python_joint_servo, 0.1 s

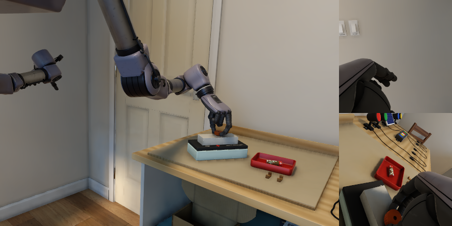R joints 21 9 68 -28 -98 102, 480 -448 901, 1 1 -100, -31 -95 -1, 20, tips 15 29 124, 22 64 125, 5 64 125, -12 43 56, -28 40 51. L joints 1 3 98 -48 -63 103, 518 408 1005, 61 15 -78, -8 -97 -25, 96, tips 15 12 123, 26 -105 124, 5 -106 125, -16 -106 122, -40 -102 103. Torso joints 656. Base. Camera -479 -624 1151, 91 36 -20, 37 -93 5
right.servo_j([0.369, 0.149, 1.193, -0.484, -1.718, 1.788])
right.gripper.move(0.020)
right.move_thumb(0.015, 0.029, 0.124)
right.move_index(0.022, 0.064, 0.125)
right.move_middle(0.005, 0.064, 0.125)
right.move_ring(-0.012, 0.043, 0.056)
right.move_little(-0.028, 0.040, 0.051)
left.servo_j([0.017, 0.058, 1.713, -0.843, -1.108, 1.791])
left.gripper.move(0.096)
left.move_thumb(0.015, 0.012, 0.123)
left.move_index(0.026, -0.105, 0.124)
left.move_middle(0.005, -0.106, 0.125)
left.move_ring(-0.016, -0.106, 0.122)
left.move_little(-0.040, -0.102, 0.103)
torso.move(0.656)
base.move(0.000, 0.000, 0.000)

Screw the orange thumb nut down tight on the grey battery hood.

right.servo_j([0.560, 0.163, 0.911, -0.349, -1.907, 2.248])
right.gripper.move(0.005)
right.move_thumb(0.020, 0.060, 0.112)
right.move_index(0.021, 0.051, 0.121)
right.move_middle(0.005, 0.049, 0.119)
right.move_ring(-0.012, 0.042, 0.057)
right.move_little(-0.027, 0.040, 0.051)
left.servo_j([0.016, 0.059, 1.715, -0.841, -1.108, 1.790])
